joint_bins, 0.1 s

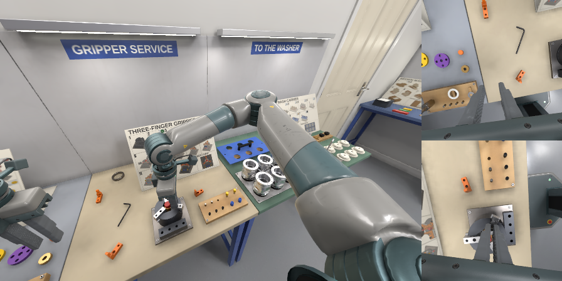R joints 98 22 -100 121 -88 81 23, 466 -36 97, 1 0 -100, -97 25 -1, 7. L joints 106 61 -98 130 -81 89 -114, 459 295 161, 1 0 -100, -5 -100 0, 34. Torso joints 664. Base. Camera 136 -35 588, 75 -34 -57, -41 -91 0

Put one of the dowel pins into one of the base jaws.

128 128 128 128 128 128 128 39 128 128 128 128 128 128 128 67 128 128 128 128
